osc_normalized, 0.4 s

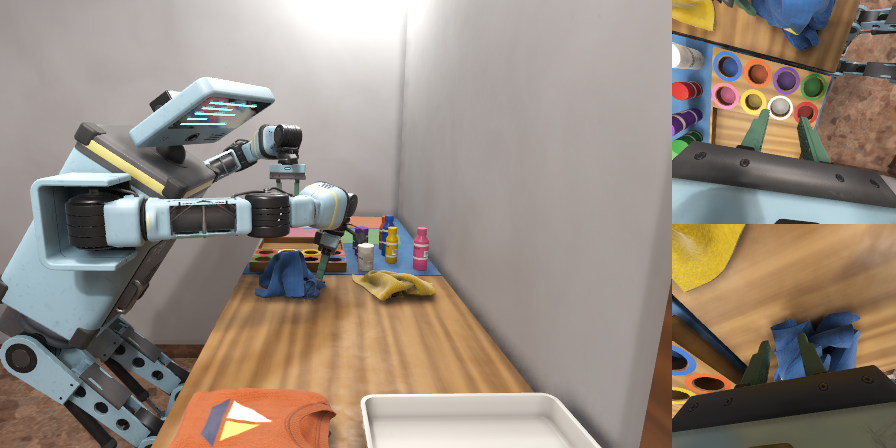R 516 102 41, -26 -1 -97, -13 -99 4, 38. L 405 296 207, 1 -14 -99, -100 -2 0, 40. Base. Camera 529 -1118 455, 2 98 -22, 100 -2 2

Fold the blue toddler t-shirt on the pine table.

[0.000, 0.000, -0.141, 0.000, 0.000, 0.000, 0.32, 0.000, 0.000, 0.000, 0.000, 0.000, 0.000, 0.27, 0.000, 0.000, 0.000]
